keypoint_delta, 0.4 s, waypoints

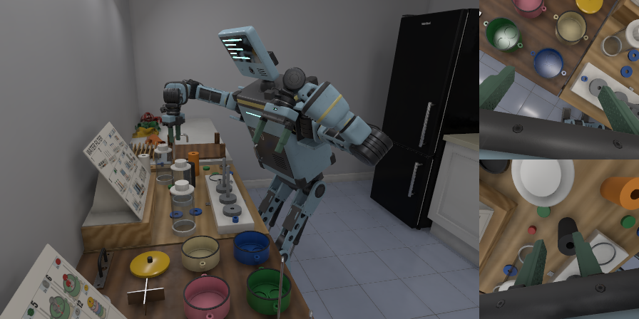R -309 411 1443, 0 100 0, 50 0 87, 36. L 90 274 923, -38 90 -23, -53 -1 85, 110. Base. Camera 654, 0 33 94, 100 -1 0

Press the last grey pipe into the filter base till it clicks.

R374507575494500504501500499 L500500500
